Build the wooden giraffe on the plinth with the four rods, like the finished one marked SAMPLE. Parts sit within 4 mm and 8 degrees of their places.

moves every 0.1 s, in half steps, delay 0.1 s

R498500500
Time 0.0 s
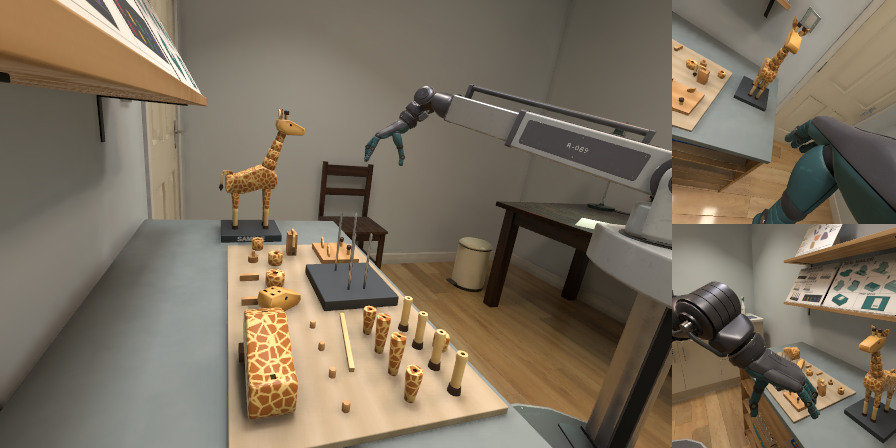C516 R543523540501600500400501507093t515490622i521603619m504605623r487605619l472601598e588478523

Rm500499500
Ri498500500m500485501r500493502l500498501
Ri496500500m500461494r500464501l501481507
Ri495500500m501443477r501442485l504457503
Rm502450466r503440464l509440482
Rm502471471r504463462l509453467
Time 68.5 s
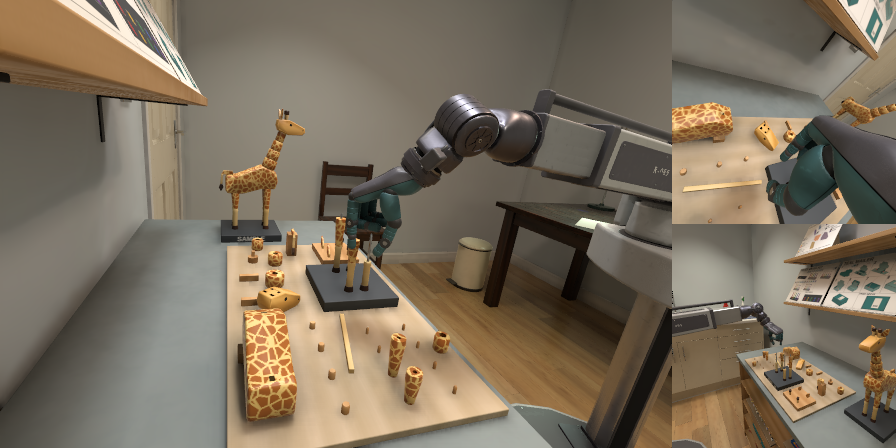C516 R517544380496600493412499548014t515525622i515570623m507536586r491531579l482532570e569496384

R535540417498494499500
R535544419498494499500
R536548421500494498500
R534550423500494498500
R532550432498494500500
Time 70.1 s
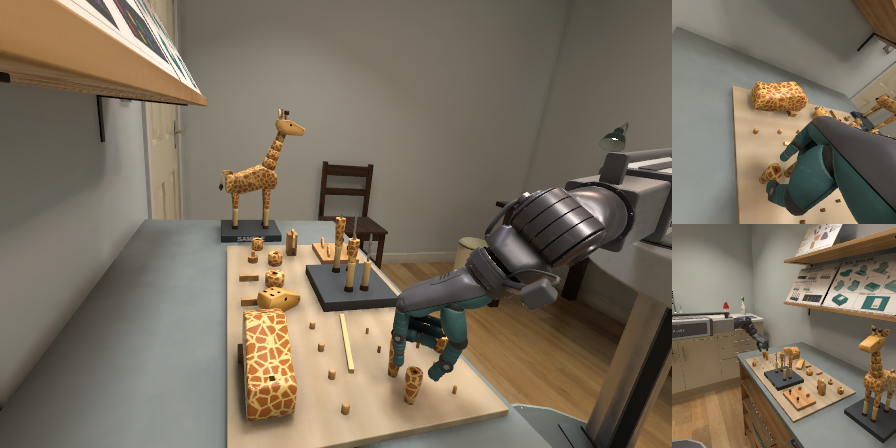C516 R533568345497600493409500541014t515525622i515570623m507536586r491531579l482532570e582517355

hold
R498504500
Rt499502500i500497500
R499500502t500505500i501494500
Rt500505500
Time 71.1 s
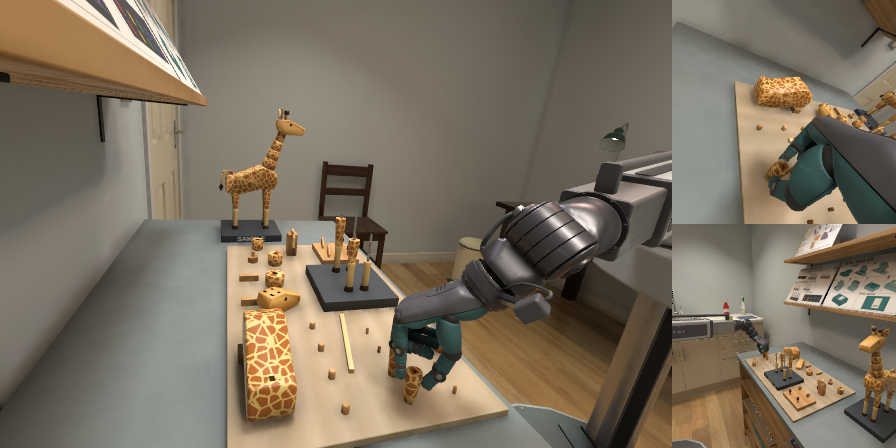C516 R533572344497600492409501541004t515531622i516564622m507536586r491531578l482532569e582519355

Rm500498496r500499496l501499496
Rm500498496r500499496l501499496
Rt501506498m500499496r500499496l501500497
R499496502m500499496r500499496l501500497
R499476502i500496499m500500497r500499496
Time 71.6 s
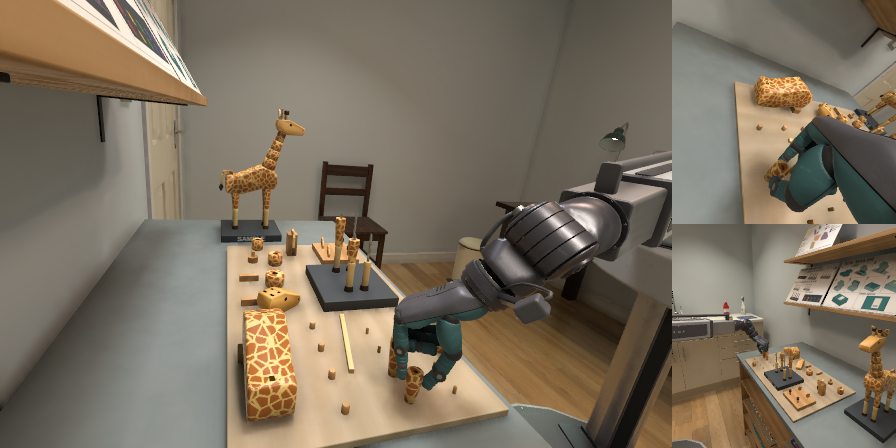C516 R533572344497600492409501541003t515530622i516562622m507533579r492530572l483531563e582519355

R499454504
R499436513500504500500
R498426525500508500500
R497426546500510500500m500500499r500500498
R496434565500510500500
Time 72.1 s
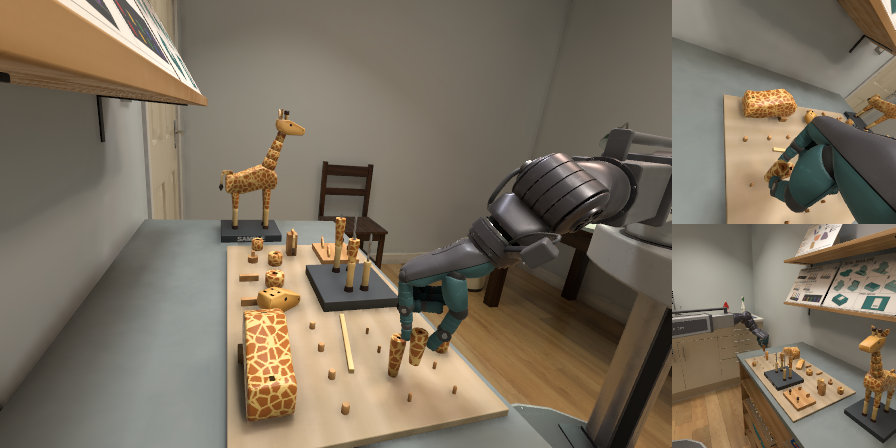C516 R533557348497600492410501544003t515530622i516562622m507533577r492529570l483531561e582509357

R494446584500512500500
R491454597502516500500
R491460601502516500500
R489462602500516500500
R487464604500516500500
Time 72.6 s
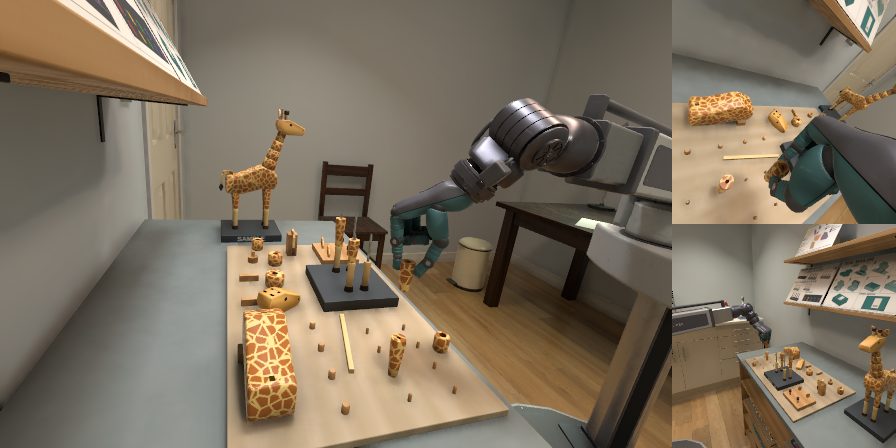C516 R531543372496600492416501555003t515530622i516562622m507533576r492529569l483531561e581497373

R487464604502516500500
R485466605502516500500
R483466603502514500500
R479474596502512500500
R476484586500510500500
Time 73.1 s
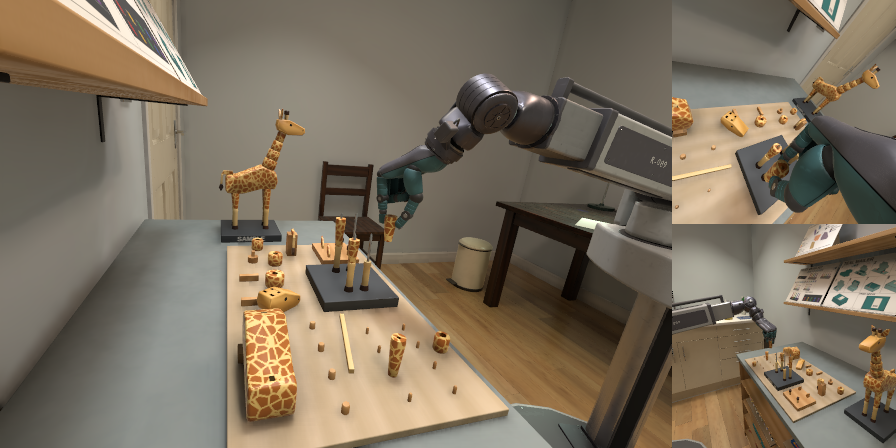C516 R528534399495600493425501566003t515530622i516562622m507533576r492529569l483531561e578489392

R479500565500508500500
R484512541
R491512521502502501500
hold
hold
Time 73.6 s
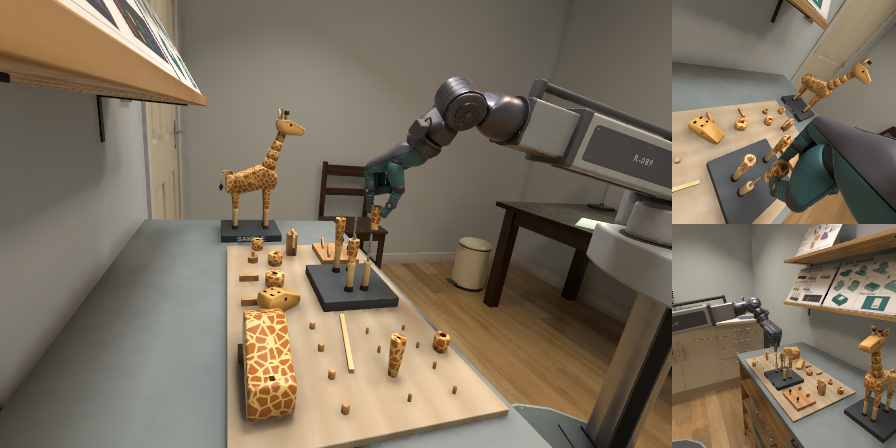C516 R524535412495600493428501570003t515530622i516562622m507533576r492529569l483531561e574489403

hold
R495502495
R490506492
R490510494
R496512499498500500500
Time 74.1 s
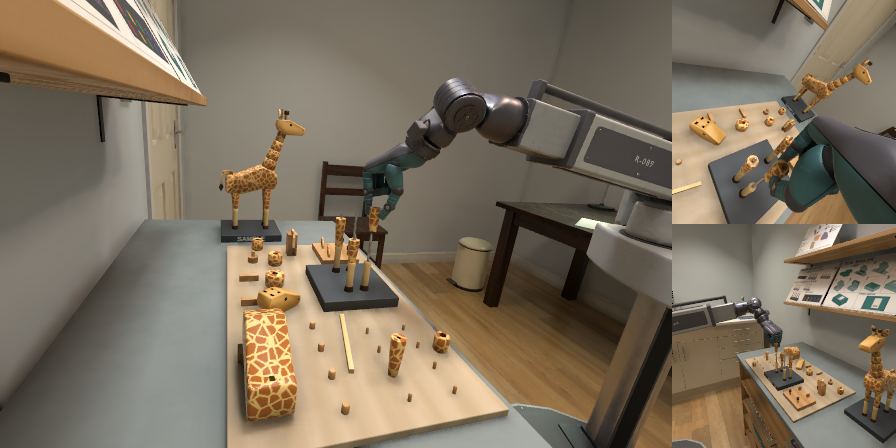C516 R523535410494600494428500570003t515530622i516562622m507533576r492529569l483531561e573489402

R499514502
R499512502
hold
hold
R500500502
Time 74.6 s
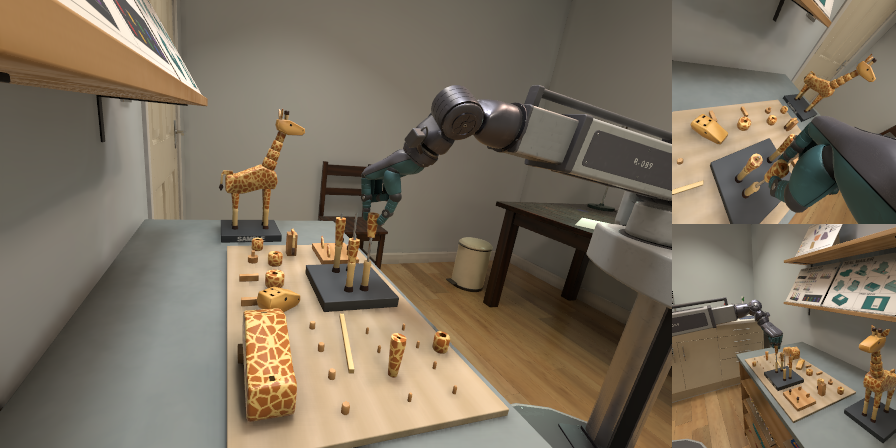C516 R522538410494600493428501570003t515530622i516562622m507533576r492529569l483531561e573492402

hold
hold
hold
R499516502
R499534502
R499548502
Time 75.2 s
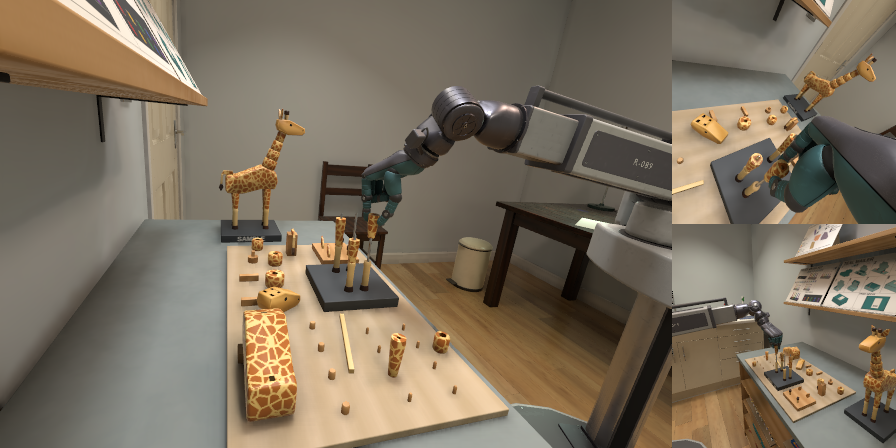C516 R523539410494600493428501570003t515530622i516562622m507533576r492529569l483531561e573493402

R499552502
R499542502
R499528502t501505499i500497499
R500516502t500502500i500499500r500500499
Rt500499500i500499500r500500501
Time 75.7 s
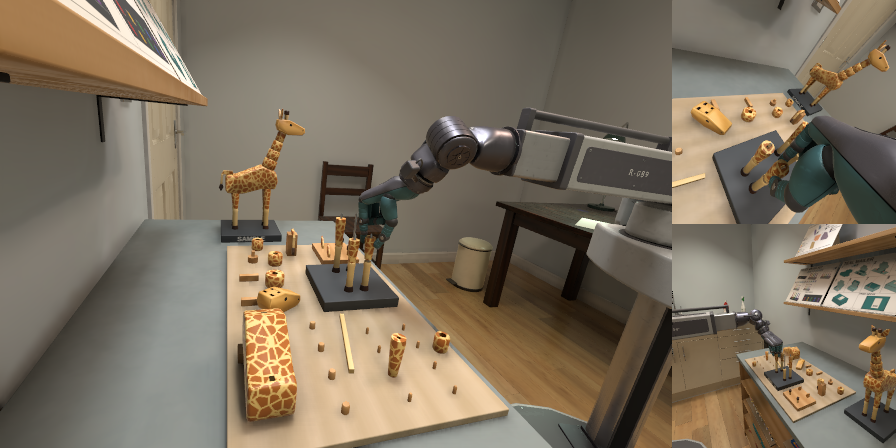C516 R523550410494600493428501570003t515530622i516563622m507533576r492529569l483531561e573502402

Ri500501500r499500500
Rt500499500r500500499
Rt500499500i500501500r500500499
Rt500497500i499503500
Rt500495500i499506501m500501503r500501502l500500502
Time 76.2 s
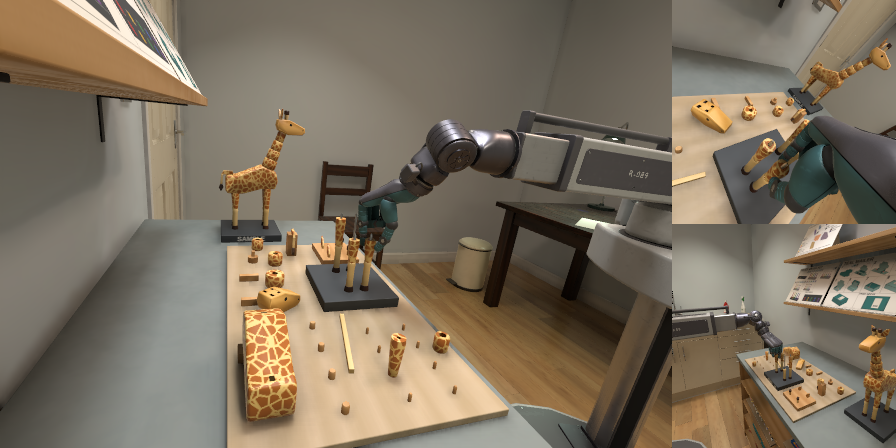C516 R523551410494600493428501570005t515528622i516564622m507533576r492529570l483531561e573502402

Rr500501503l499501504
Rt500498500m500501503r500500504l499501505
Rm500501503r500501503l499501504
Rt500501500m500501503r500501503
Rm500501503r499501503l500501502
Rm500501503r499501503l500501504
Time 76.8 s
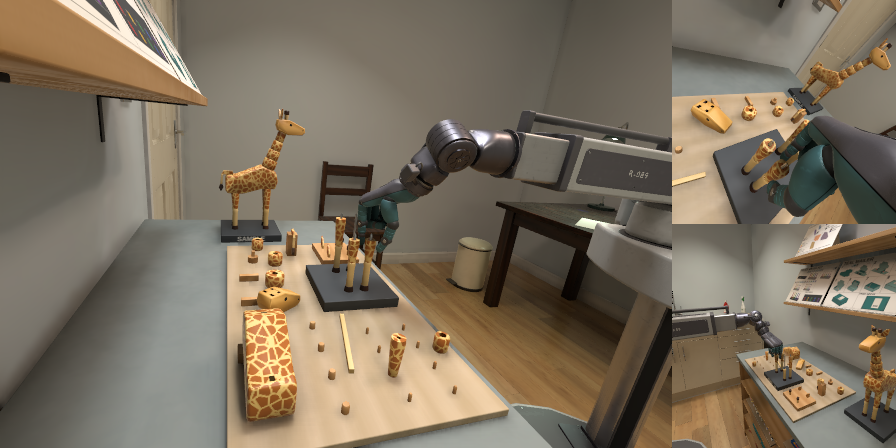C516 R523551410494600493428501570013t515524622i515570623m507535581r492530575l482532566e573502402

Rm499501503
R498498500m499501504
R498484500
R498472500
R501468489
R503472472
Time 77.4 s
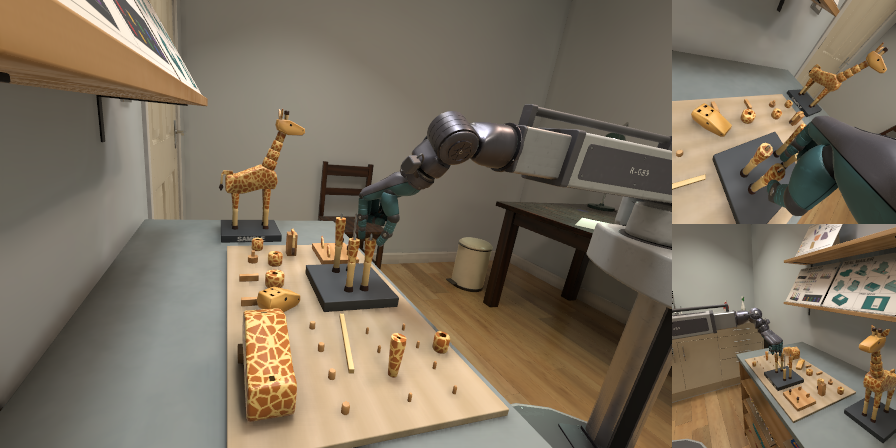C516 R523548410494600493428500570013t515525622i515570623m506536586r491531578l482533570e573500402

R506474449
R509478428
R510488409
R512504400500500500500
R512520402
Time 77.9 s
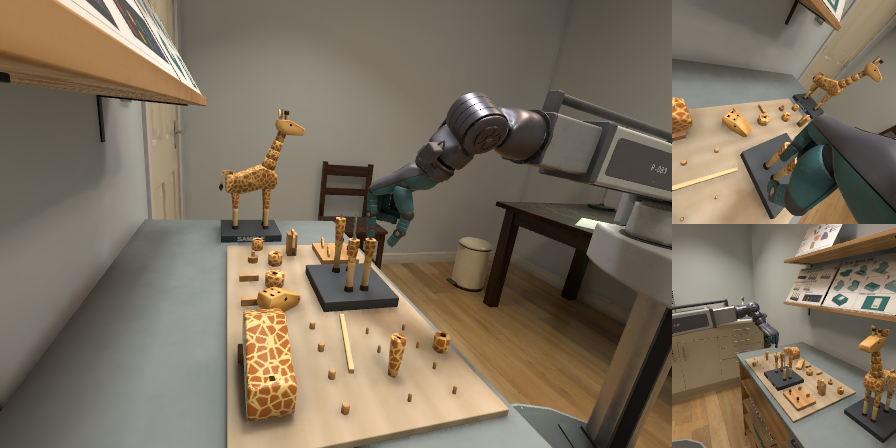C516 R525542391494600494428500570013t515525622i515570623m506536586r491531578l482533570e574495388

R513534404
R512546408
R511552415500498500500
R510556425
R509554436
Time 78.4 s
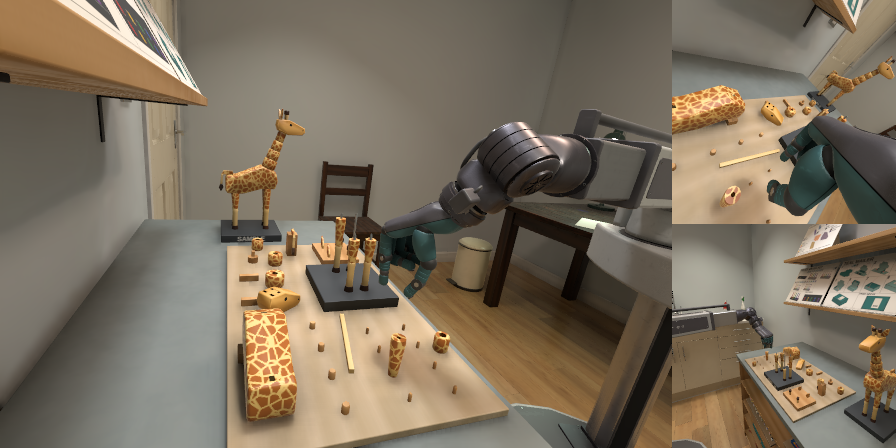C516 R528553366493600495428499569013t515525622i515570623m506536586r491531578l482533570e576503366

R505546453
R503532470500500498500
R501516487
R500506498
hold
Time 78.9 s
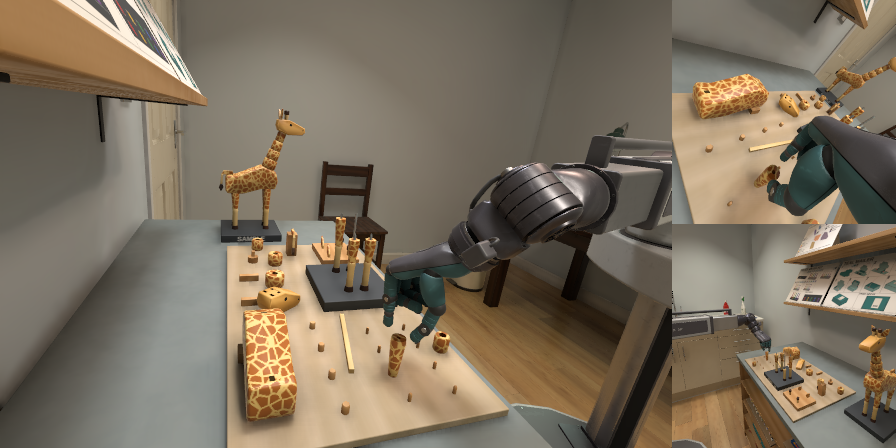C516 R530562356494600495428499569013t515525622i515570623m506536586r491531578l482533570e577511356

hold
R499512502498500500500
R496524501
R496528501
R496522501
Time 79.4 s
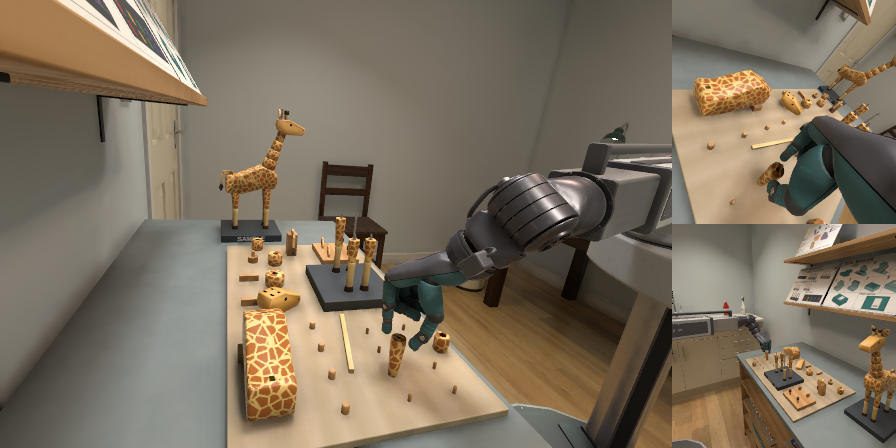C516 R529566356494600494428500569013t515525622i515570623m506536586r491531578l482533570e577514356

R499512502
hold
hold
Rt500503500i501494499
Rt500505500i501492499
Ri501495499
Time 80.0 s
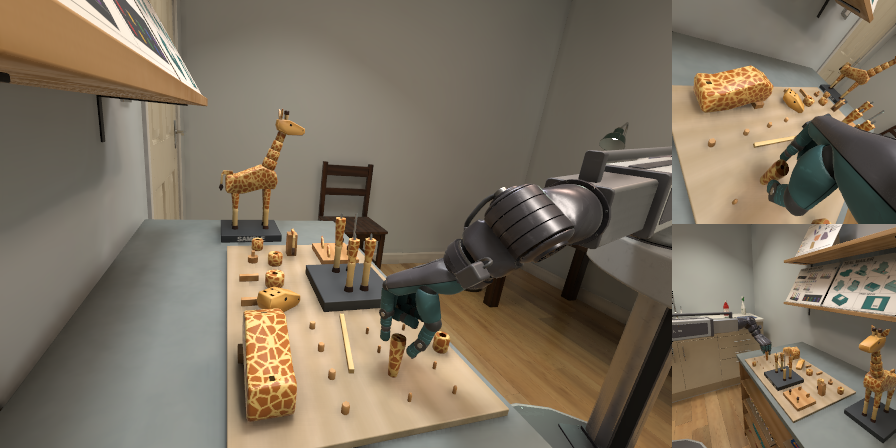C516 R529568356494600494428500569013t515525622i515570623m506536586r491531578l482533570e577516356

Rt500504500i500500501
Rt500501500i499504501
Rt500503499i500499500m500499498r500499497l501499499
Rt500505499i500496500m501498496r501499496l501499497
Rm501498496r501499496l501499496
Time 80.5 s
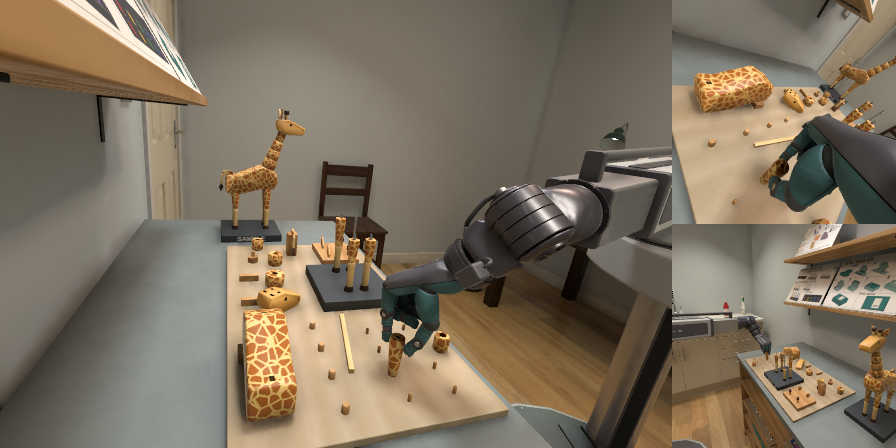C516 R529568356494600494428500569006t515530622i515566623m506536586r491531578l482532570e577516356

Rm500499496r500499496
Rt501505499i501496499m500499497r500499496l501500498
Rm500499497r500499496l501500498
R499490502
R499470502m500500498r500500497
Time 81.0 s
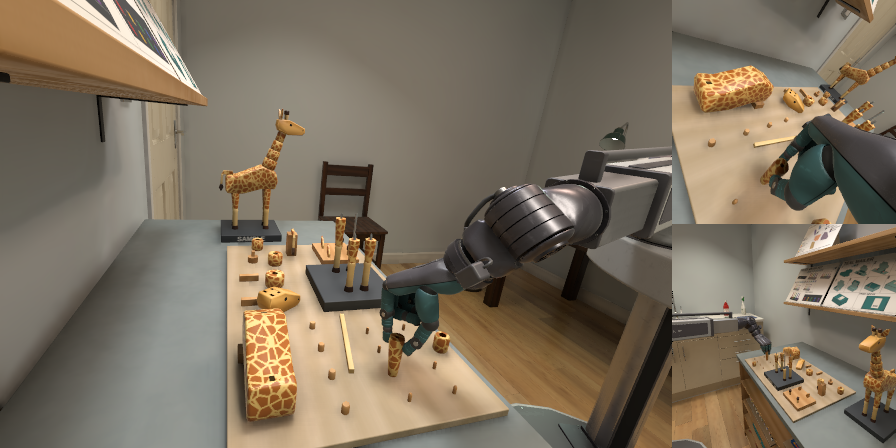C516 R529568356494600494428500569003t515532622i516565622m507534580r492530573l483531564e577516356

R498454509
R495446522
R492440541
R489434563
R486432576
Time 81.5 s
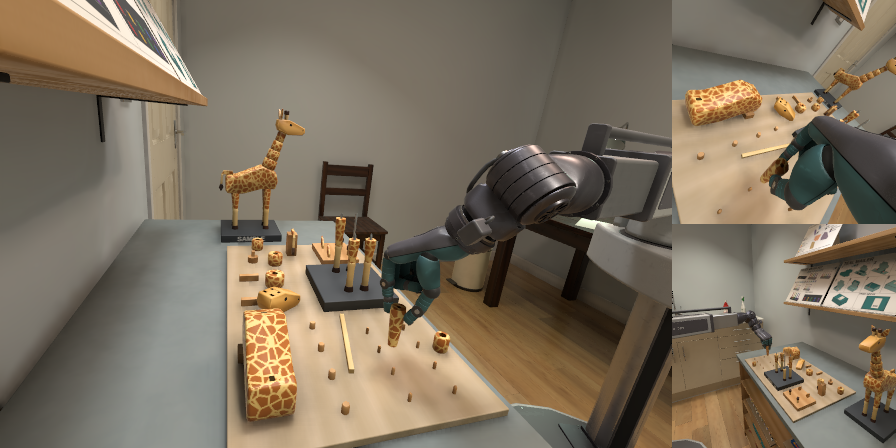C516 R529556361494600494428500569002t515532622i516565622m507534578r492530571l483531563e576506360

R484436582500500502500
R483442587
R482446591t500505499i500495500
R480450594502500501500t500506498i500494499m500500499r500500498l501500500
R479456596m500500498r500500497l501500499
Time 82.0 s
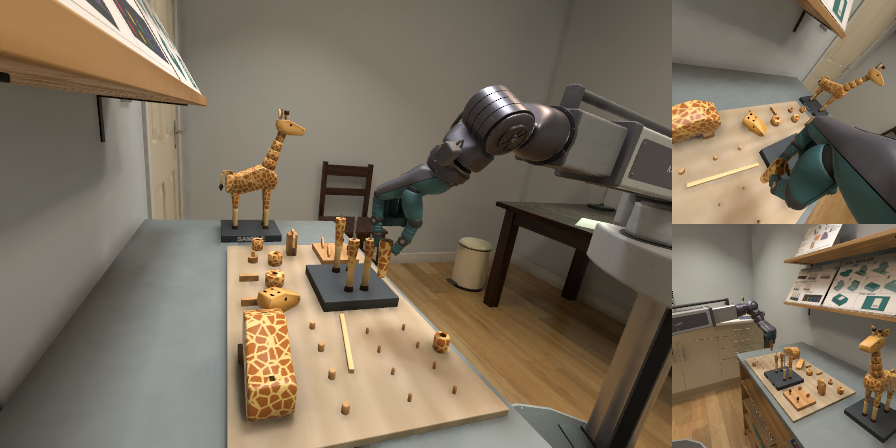C516 R525541380493600494428500569002t515532622i516565622m507534578r492530571l483531563e574493379

R479460598t501506498
R479466598500502502500m500499498r500500497
R478470600503502503500
R478476602
R477482599
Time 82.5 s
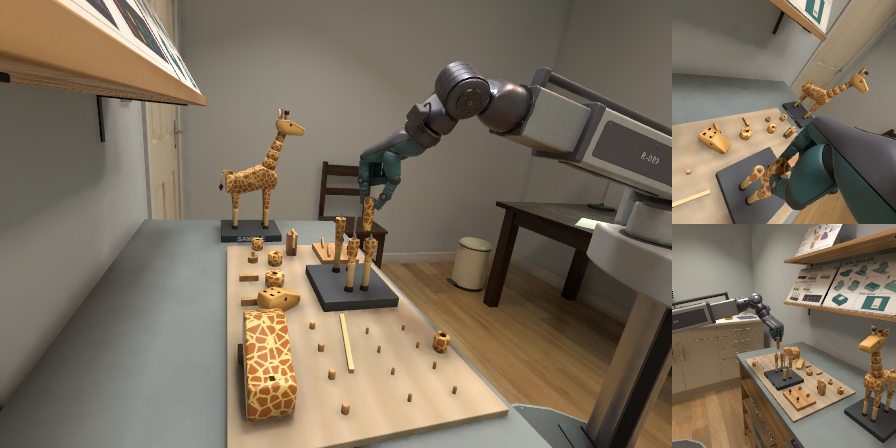C516 R519529409492600495428498570002t515532622i515565622m507533576r492530569l483531562e570485400

R480488592500500502500
R484496576
R489502556
R492504533
R496502516
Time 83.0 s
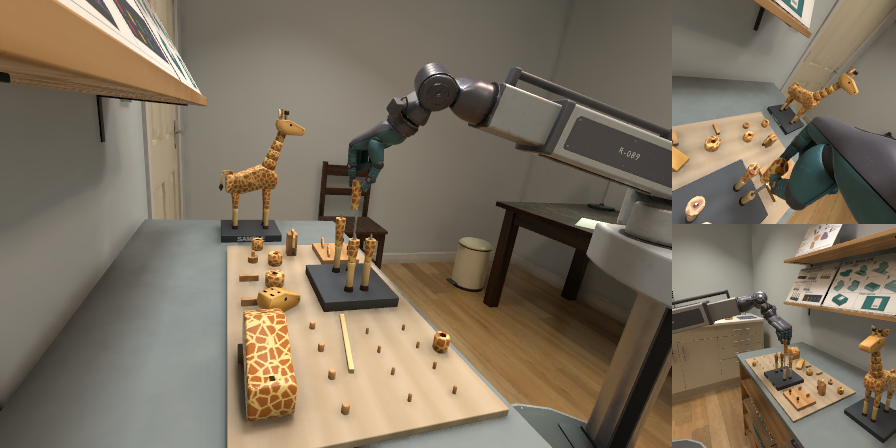C516 R515526430491599495428497569002t515532622i515565622m507533576r492530569l483531562e567483418

hold
hold
hold
hold
R508504498
R514506497498500499500
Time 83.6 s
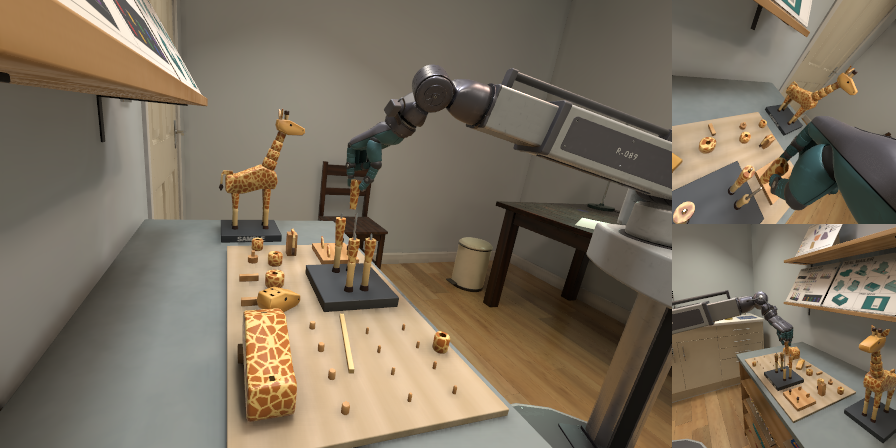C516 R515526432491599495428497569002t515532622i515565622m507533576r492530569l483531562e567483419

R510510498
R502512501
R500514502500500498500
R499512502
hold
